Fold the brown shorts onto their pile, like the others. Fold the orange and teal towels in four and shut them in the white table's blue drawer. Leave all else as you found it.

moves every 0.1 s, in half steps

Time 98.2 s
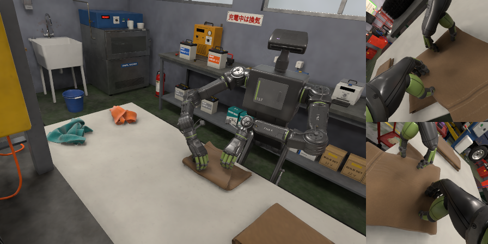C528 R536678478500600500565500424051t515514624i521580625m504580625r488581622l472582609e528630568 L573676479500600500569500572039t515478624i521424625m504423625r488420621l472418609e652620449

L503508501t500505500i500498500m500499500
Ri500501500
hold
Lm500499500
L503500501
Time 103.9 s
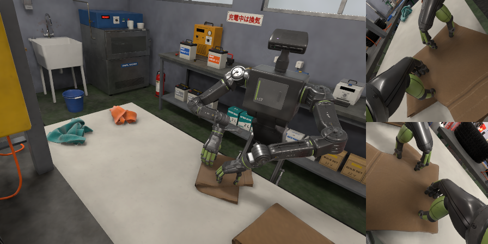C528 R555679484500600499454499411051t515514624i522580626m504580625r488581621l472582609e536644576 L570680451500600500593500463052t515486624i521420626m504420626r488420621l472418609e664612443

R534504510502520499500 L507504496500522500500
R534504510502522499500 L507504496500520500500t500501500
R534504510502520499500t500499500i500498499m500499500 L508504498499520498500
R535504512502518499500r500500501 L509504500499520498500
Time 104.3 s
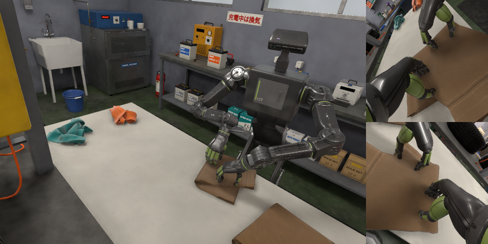C528 R562679486500600499439500421051t515514624i522580626m504580625r488581621l472582609e540648572 L571680451500600500585500448051t515486625i521420626m504420626r488420621l472418609e663615443

R535504512502518499500 L511504504499518498500i500502499m500501500
R537504511502518499500t500498500 L512504505499518498500
R537504513503518501500r500499500 L512504507500518500500
R536504514502518499500i499498500 L515502508500518500500
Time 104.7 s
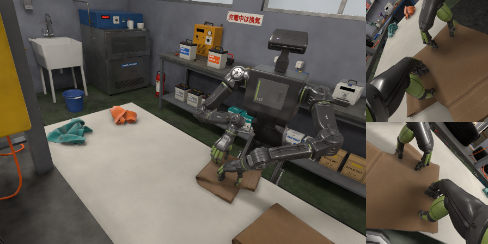C528 R569679488499600500429499430051t515514624i521580625m504580625r488581622l472582609e546653568 L572681452499600500577501437051t515486624i521421625m504420626r488420621l472418609e662616444

R534504515502516499500 L516502510499514498500
R533504517502512499500m499498500 L516504510499512498500m500500499
R534502519502508499500 L520504513499510498500
R531502518502508499500t500497501 L520504514500508500500i501501500
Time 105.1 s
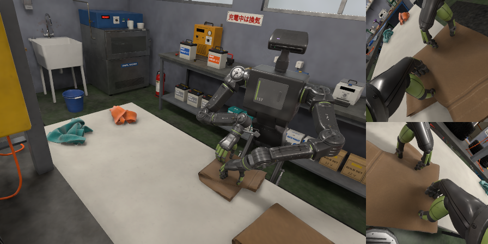C528 R576679491500600500423500436051t516514624i521580625m503580625r488581622l472582609e551656565 L576681455500600500572500430051t514486624i521421625m504420625r488420621l472418609e663616444

R528504517502508499500r499499499 L521504516500508500500
R524504517502506499500m500499500 L520504514499506498500
R521502516502504499500t499499500i500498500 L518504514499504498500m500500501
R515502513500504500500t499498499m501499500r500499500l500499500 L513504509
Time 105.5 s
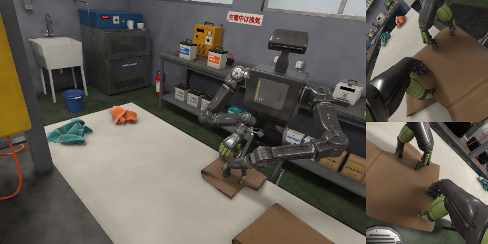C528 R580679494500600500421500439053t515512625i521580625m504580625r487580621l472582609e554658564 L579681457499600500569500428051t514487624i521421625m504420625r488420621l472418609e666616443

Rt500508499i500495500m501497500r501494501l500494500 L509504505501502497500i500501501
Rt501518497i500491499m500495499 Lt501500500
Rt501521497i500489499m500493499r500495500l500495500
Rt501511498m500494499r500495500l500495500
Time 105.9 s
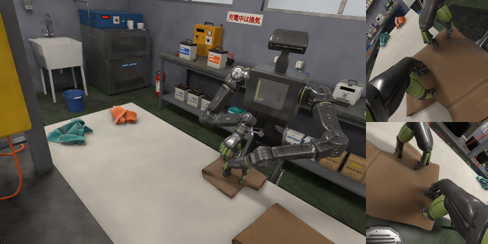C528 R581679494499600500420499440031t516528622i521572625m504575625r488574622l472576609e555658564 L579681458500600500568500427051t514486624i521421626m504420625r488420621l472418609e667616443

Rt500504500i500494500m500494500r500494500l500494500
Rt500502500i500495499m500494500r500493500l500494500 Lt501501500i499500500r500499500l500499500
R501494502t500500501i500498500m500497500r500498500l500498500 L503496501i499500499
R501484502t499493501i500505500m500502500r500506500l500506501e491490491 L503484501t502501500
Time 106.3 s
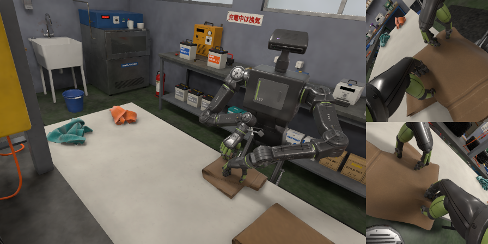C528 R581679494500600500420500439027t516528623i521569625m504572625r488569622l472570609e555658564 L579680458500600500568500427052t515487624i521420625m504420626r488419621l472417609e667616443

R509472496498496496500t499487501i500511501m500507500r500512500l500512500e450448462 L503476501498498501500i500499500
R504468498499496498500t499492501i500505501m500502501r500505500l500505500e408396440 L503472501t500502500i500498500m500498500r500498500l500499500
R491466509499498503500t500490500i500508500m500507500r500508500l500508499e421402456 L504464503499492503500
R489462514495496503500t500496500i500502500m500502500r500502500l500502500e456444488 L504456500499484503500t499503500i500497500m500496500r500497500l500497500
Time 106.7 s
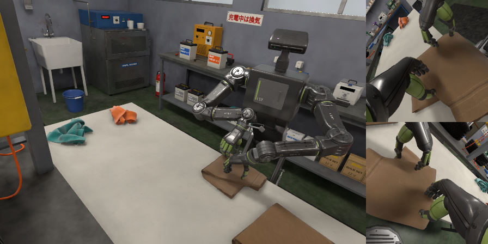C528 R580672495499600498422498437048t515515624i521579625m504579625r488580622l472582609e541642555 L580673457499600499572500431055t516488624i521419625m504418626r488417621l472416609e669613442

R494460514488490503500t500492500i500507500m500507500r500507500l500507500 L511454499498476505500i500497500
R492462515485488505500t500497500i500502500m500503500r500502500l500502500 L515456499495470507500t499503500i500497500m500497500r500497500l501498500
R491466518482488509500t500494500i500506500m500506500r500506500l501504500 L521462497495466509500t500504500i500496500m500497500r500497500l501497500
R489472519482486509500t500497500i500503500m500503500r500503500 L522466496495464509500t500503500r500497500
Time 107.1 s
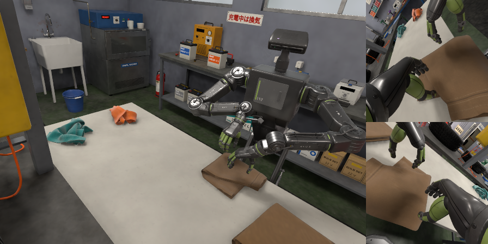C528 R578665498495599486428487432060t515509624i521584626m504585625r488585622l472587609e536638559 L583665456494600495586503449063t515492624i521414625m504414626r488414621l473411609e679607439

R486478520481486507500t500494500i500506500m500506500r500506500l501503500 L528472493495466509500t500504500i500496500m500496500r500496500l500498500e551472495
R484482521481488507500t500497500i500503500m500503500r500503500l500503499 L531476491495466509500l500498499
R488488517486490507500t500495500i500505500m500505500r500505500l500505498 L536482491497468508500t500504500i500496500m500496500r500496500l500497499
R495496509493494504500m500503500 L534486492496470506500
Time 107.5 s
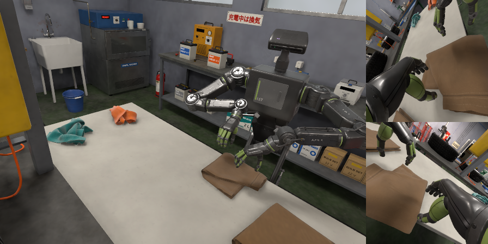C528 R575661501492596474435475428071t515504624i521590626m504590625r487590622l473589609e531635568 L590660454489599490596508472072t515496624i521410625m504410626r488409621l473410609e691603439

R499498503 L523492493497480504500
hold
Rl499504499
hold
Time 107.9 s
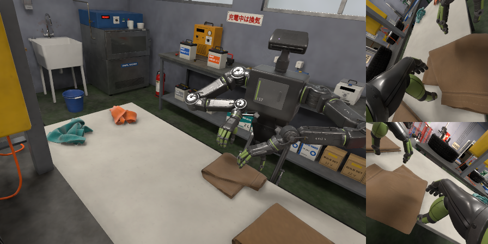C528 R575661501492596474436475428073t515503624i521591626m504591625r487592622l473591609e530635569 L592660453489599489597508478073t515497624i521409625m504409626r488408621l473407608e695602439

hold
hold
L502498504
R499500503 L500498504
R499500503
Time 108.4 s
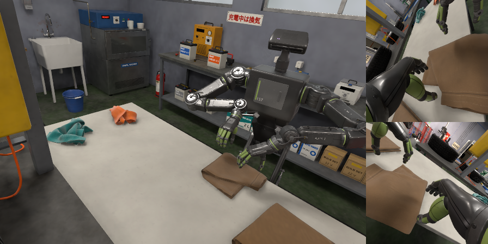C528 R575661501492596474436475428073t515503624i521591626m504591625r487592622l473593608e530635569 L592660453489599489597508478073t515497624i521409625m504409626r488408621l473407608e695602439

hold
hold
B498501499
B489505495
L502498504 B475510490
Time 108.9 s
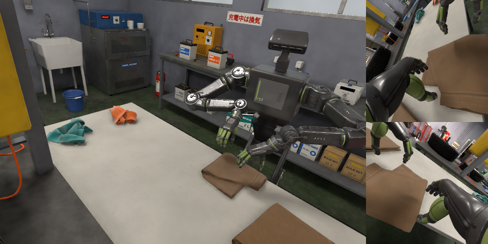C528 R576662503492596474435476428073t515503624i521591626m504591625r487592622l473593608e532635571 L593660455490599489597508477073t515497624i521409625m504409626r488408621l473407608e695602440

B461516484
B452520481
B448522479
B450521480
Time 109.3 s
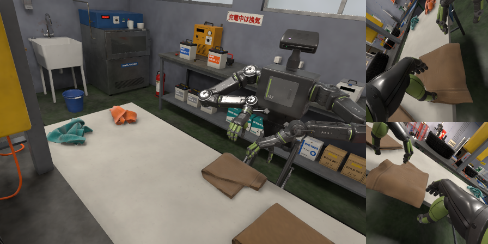C528 R595661519490596474431475432073t515503624i521591626m504591625r487592622l473593608e551635588 L609659470488599489595508471073t515497624i521409625m504409626r488408621l473407608e708602448

B457518482
B467514486
B480509491
hold
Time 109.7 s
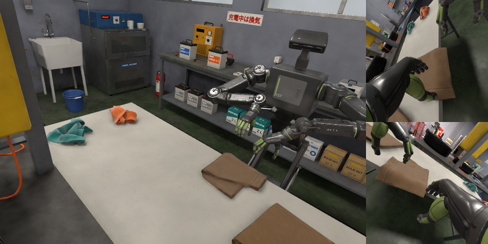C528 R606661527489596475428474435073t515503624i521591626m504591625r487592622l473593608e567635600 L618659478487599490594509467073t515497624i521409625m504409626r488408621l473407608e717603453

hold
R493502497498498501500t500498500i500502500m500502500r500502500l500502499 L496502500502496503500t500502500i500499500m500498500r500499500l500498499 B500500500
R499500498493498504500m500503500 L505500504504492510500t500503500i500498500r500498500
R506498501490498506500m500502500 L515496509504486514500m500498500r500498500
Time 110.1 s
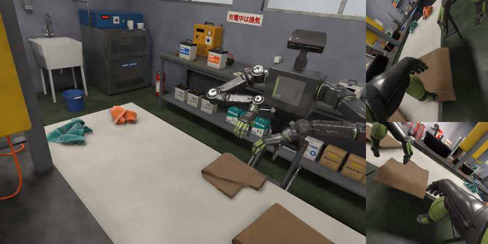C528 R604662526487595472429472435077t514501624i521593626m504593625r487593622l473592608e568635601 L617660478484598491595513472077t515499624i521407625m504407626r488407621l473408608e719604453

R506498501489496509500t501498500i500502500m500502500r500502500l499504498 L517496513505484518500t500502500i500498500m500498500r500497500l499496498
R498504497488494510500 L513502509506482520500i500498500r500498500
R494506494485496510500t500497500i500503500m500502500r500503500l499505498 L510508508507480522500t500502500i500497500m500497500r500498500l499495498
R494508494485496510500i500502500 L509508511507480522500m500498500
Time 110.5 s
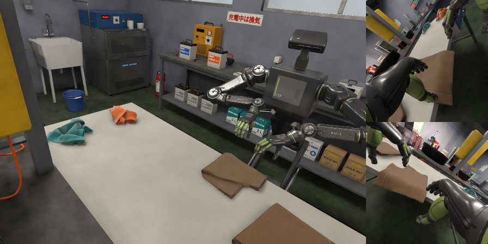C528 R604663525482591462434460436082t515498624i521596626m504595625r487596622l473594607e568636604 L619661480470595492595529487082t515502624i521404625m504405626r488404622l473406607e727610455

R497510495486494511500t500497500i500502500m500503500r500502500l499505498 L511508510507480522500t500502500i500498500m500498500r500498500l499495498
R498510497486494511500m500502500 L513508509507480522500r500498500
R498512497485496510500t500498500i500502500m500502500r500502500l500503499 L513510509507480522500t500502500i500498500m500498500r500498500l500497499
R497514495485496510500 L511512510507480522500
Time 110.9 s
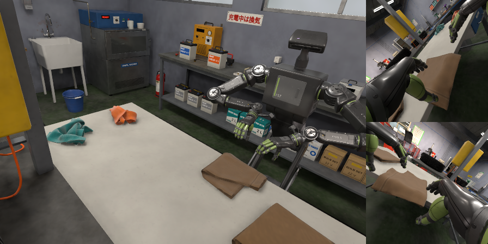C528 R603665523476584452440448439087t515495624i521598626m504597625r487598622l472598606e569637608 L621663482456589492589545503087t515504624i521402625m504403626r487402622l472402606e735621460

R495514496485494510500t500498500i500502500m500502500r500502500l500502499e500498512 L508514509507480522500t500502500i500498500m500497500r500498500l500498499
R495514496485494510500t500499500e500498512 L508514509507480522500r500498500
R495514496486494511500t500498500i500502500m500503500r500502499l500503499 L509516511505480523500t500502500i500498500m500498500r500497500l500497499
R495516496488496510500m500502500 L509516511505480523500r500498500
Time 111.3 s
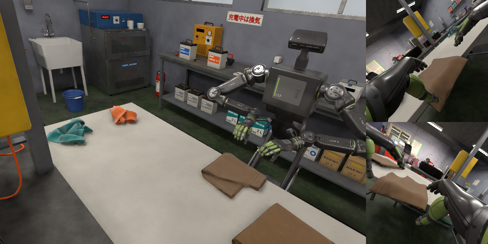C528 R601669521472576442448437442092t515493624i521601626m504600625r487600622l472600605e569637611 L622666484443581489579558519092t515506624i521399625m504400626r487399622l472400605e742634469

R495518496486496509500t500498500i500502500m500502500r500503500l500502499 L510516508507480522500t500502500i500498500m500498500r500498500l500498499
R495518496485494510500 L508518509507480522500
R495518496485494510500t500499500m500502500r500502500l500501499 L508518509505480523500t500502500i500499500m500498500r500498500l500499499
R495518496483498511500t500499500 L506520510501480523500e516560578
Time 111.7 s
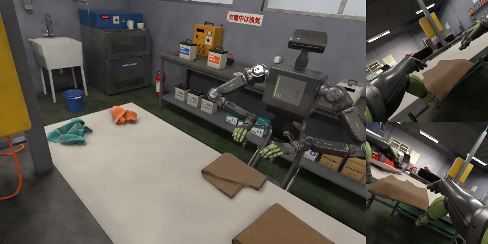C528 R600673519469567433455427448096t515491624i522602625m504602625r487603622l472600605e570639613 L624670485432571483564569534096t515509624i521397625m504398626r487397622l472400604e747648483

R494520494484500512500t500498500i500501500m500502500r500502500l500502499 L505522511495482522500t500502500i500499500m500498500r500498500l500498499
R494524494482500513500 L503526512489484524500
R494526494481500514500t500499500i500502499m500502500r500502500l499504498 L501532513485484521500t500502500i500498500m500498500r500498500
R497530495482502513500e517524482 L499538517484484520500l500498499
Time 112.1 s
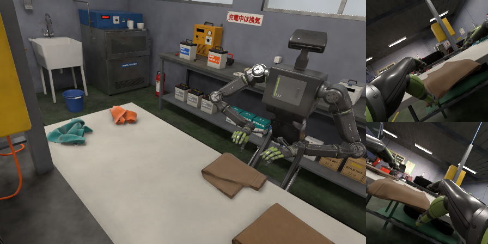C528 R598678518462554425463417459096t515490623i521601626m504604625r487605622l472603603e574644612 L624676487424557469547581535096t515511623i521397625m504396626r487395622l472397603e748660504

R494532494484502515500t500498500i500504499m500502500r500501500l500502499 L495540518482484521500t501502499i500498499m500498499r500498500
R494532494484502515500 L493538519482486521500t501501500m500498500
R496528493486502511500r500501500 L492532517486488518500t500501500i500499500l500499499
R497524495489500509500m500501500 L492526514489490516500i500499500
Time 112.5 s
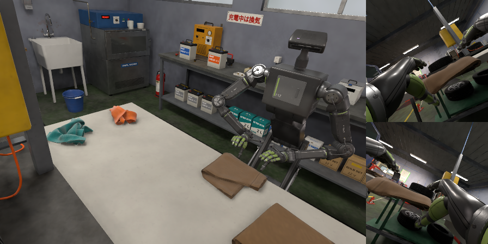C528 R597684516457540419471409470096t515488623i521604625m504606626r487606622l472605602e578649608 L622684490421541455531590529096t515512623i521394624m504394626r487393622l472397603e742666513

R498518497491500508500 L495520510491494513500
R499508498 L497510507
L498502501498498501500
hold
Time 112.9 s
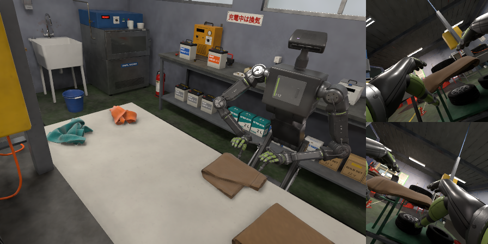C528 R596686516456537418474407473096t515488623i521604625m504606626r487607622l472605602e580651607 L621686491420537452526593527096t515512623i521394624m504394626r487393622l473399604e739668514

hold
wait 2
R500500500 L502500499
R499500498 L501500497
hold
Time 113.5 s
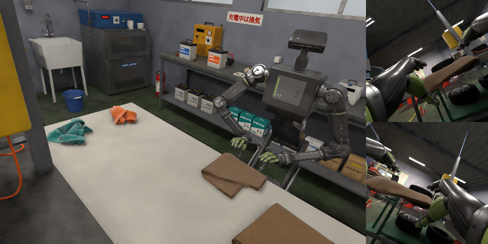C528 R596686515456537418474407472096t515488623i521604625m504606626r487607622l472605602e580651607 L622686491421537452526593527096t515512623i521394624m504394626r487393622l473399604e738668513

hold
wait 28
R493498493 L493498493
R485498484 L485498484
R478496473 L475498475
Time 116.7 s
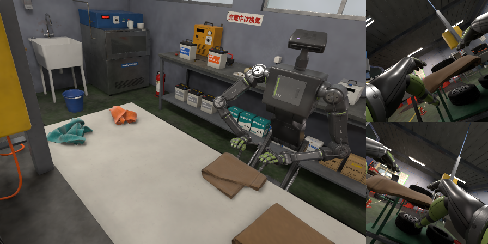C528 R594686514456537418474407472096t515488623i521604625m504606626r487607622l472605602e580651606 L620686489421537452526593527096t515512623i521394624m504394626r487393622l473399604e737668513

R473496468498502501500 L469498470
R469496465e494492475 L469500465
R469496465 L469498465
R469496465 L470496467
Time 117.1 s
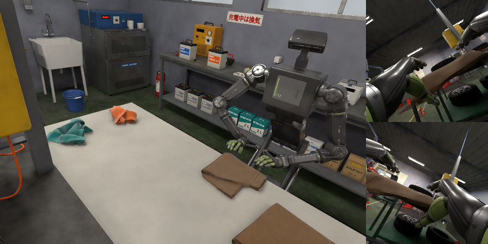C528 R587685506455536418474407474096t515488623i521604625m504606626r487607622l472605602e578649602 L613686482420537452526593527096t515512623i521394624m504394626r487393622l473399604e730669509

R471496469 L471496469
R475494475 L476498473
R481496481 L481498481
L490496492
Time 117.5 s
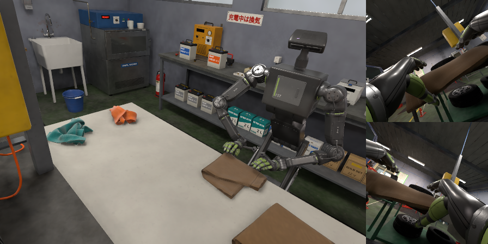C528 R582685500455536418474407473096t515488623i521604625m504606626r487607622l472605602e578648599 L607686476420537452526593527096t515512623i521394624m504394626r487393622l473399604e724669506

R499496498
hold
R501498502
hold
hold
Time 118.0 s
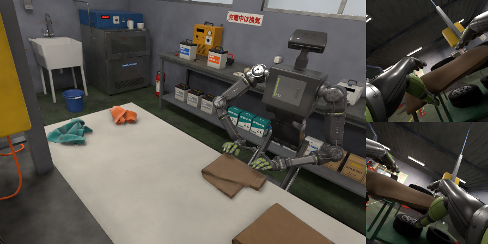C528 R581685500455536418474407473096t515488623i521604625m504606626r487607622l472605602e578648599 L607686476421537452526593527096t515512623i521394624m504394626r487393622l473399604e724669506

hold
R504498502
hold
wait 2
Rt500502501i500499500m500498500r500498500l500498501 Lt500498501i500501501r500506500l499501501
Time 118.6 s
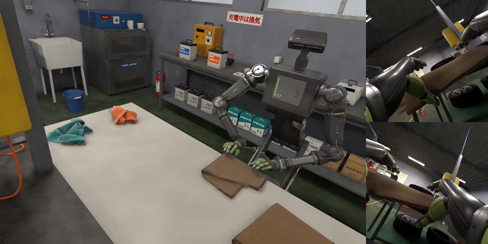C528 R582685500455536418474407473096t515488623i521604625m504606626r487607622l472604602e578648599 L607686476421537452526593527096t515512623i521394624m504394626r487394622l473399604e724669506

Lt500487503i500507502m500504500
Rm500498500 Lt500497501i500504501m500501500r500503500l499500500
Ri500503499 L502498503t500501500i500499500m500502500r500497500l500498499
Rt500503501i500503499m500501500r500497500l500498501 Lt500503500i500501500m500499500r500502500l500501501
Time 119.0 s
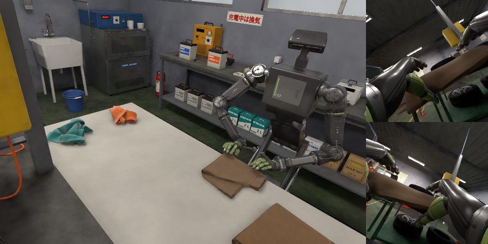C528 R582685500455536418474407473096t515490624i521600626m504604626r487604622l472602603e578648599 L607686476421537452526593527096t515508624i521397625m504396626r487397622l472399604e724669506

R502496503t500514503i500499500m500497500 Lt500491502i500506501m500502500r500505500l500503502
Rt500503501i500502500m500500499 L503496501t500498500i500501500m500499499r500502500l500501501
Rt500515502i500497500m500496500 Lt500488502i500505501m500503500r500502500l500501501
Rt500495499i500504499m500499500r500498500 Lt500503499i500499500m501500500r501500500
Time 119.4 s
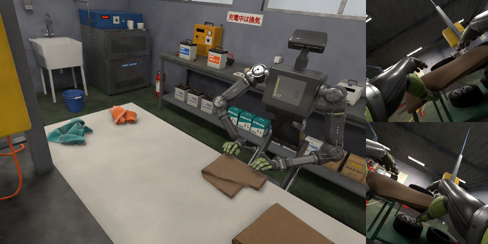C528 R582684500455536418474407473082t515502626i521597627m504602625r487602622l472601604e578648599 L607686476421537452526593527085t515500626i521403626m504397625r487401622l472401605e725669506

Rt500509501i500498501m500495501r500495500l500497502 L501498502t500503499i500500499m500503500r500501500
R503498501t500494498i500500499m500497500r500497500l500501500 Lt499500500i500499500r500502500l500501500
Rt501509501i500494501m500496500r500496500l500497502 L502498503t500502499i500499499m500501500r499500500l500498499
Rt500492498i500504499m500499500r500501500l500499500 Lt500493501i500504500m500502500r500503500l500501500
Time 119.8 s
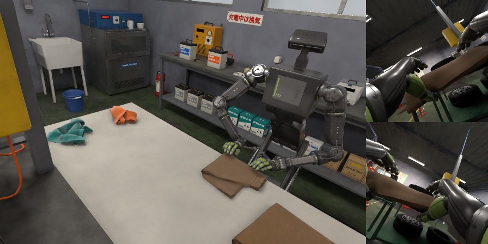C528 R582685500455536418474407473078t515503626i521595627m504597625r487597622l472599605e578648599 L607686476421537452526593527088t515503625i521402626m504399625r487402622l472404607e725669506

Rt500505500i500498500m500497500r500496500l500495502 Lt500502499i500499499r500499500l500497499
Rt500493498i500503499m500499500r500499500l501500500 Lt500493501i500503501m500503500r500503500l500501500
R502496503t500498499i500499499m500498500l500499501 L503496501t500503499i500501500m500501500r500501500l499498499
Rt500502500i500499500m500498500r500497500l500497501 Lt500492501i500506501m500503500r500504500l500501500
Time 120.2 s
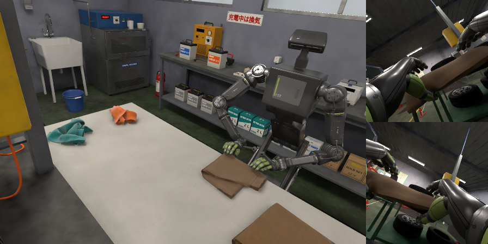C528 R582684500455536418474407473082t515499625i521597626m504596625r487596622l472597606e578648599 L607685476421537452526593527083t515501625i521405626m504402625r487404622l473408608e725669506

Rt501521501i500491502m500494500l500496502 Lt501475500i500513501m500507500r500503500
Rt500501500i500501500m500499500r500498500l500499500 Lt500500499i500499500m500501500r500502500l499497499
Rt500492499i500501499m500502500r500503500l500502499 L501498502t500510498i500494499m501500500r500498500
Rt499491499m500501500r500501500l501500500 Lt499512498i500495498m500501500r501500500l499497499
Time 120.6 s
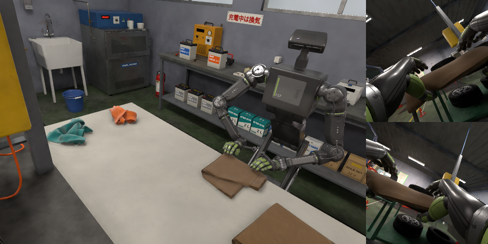C528 R582684500455536418474407473078t515501625i521595626m504594626r487595622l473593608e578648599 L607685476421537452526593527078t515498625i521406626m504405625r487406622l472406607e725669506

Ri500499499r500499500l500502499 L501496502i500500499m500503500r500501500
Rt500505500i500499500m500498500r500496500l500499500 Lr500501500
Rt500499500m500499500r500499500l499501500 Lt500499500
Rt500507501i500495501m500497500r500495500l499499501 Lt500496500i500503500m500502500r500502500l500502501
